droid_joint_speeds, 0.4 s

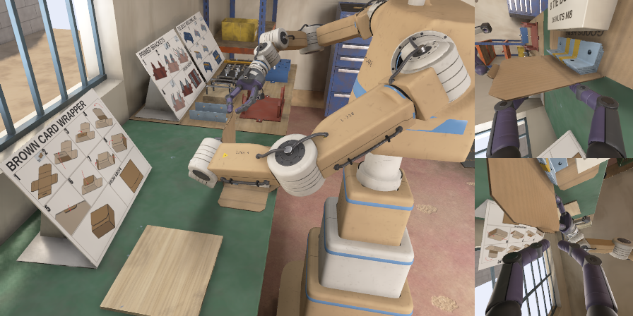R joints 59 36 -64 105 -41 -6 -9, 445 -12 212, 28 84 -47, -89 41 21, 13, tips 0 -15 146, 0 14 146. L joints 53 27 -62 58 -52 30 27, 470 74 94, 8 -91 -40, -9 40 -91, 50, tips 0 34 146, 0 -33 147. Torso joints 536. Base. Camera 259 987 664, 15 -84 -52, -98 -19 2

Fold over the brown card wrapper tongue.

[0.28, -0.15, -0.16, -0.53, -0.14, 0.50, -0.72, 0.90, 0.000, 0.000, 0.000, 0.000, 0.000, 0.000, 0.00, 0.00, 0.00, 0.01, 0.00, 0.00, 0.00, 0.61, 0.000, 0.000, 0.000, 0.000, 0.000, 0.000, 0.000, 0.000, 0.000, 0.000]
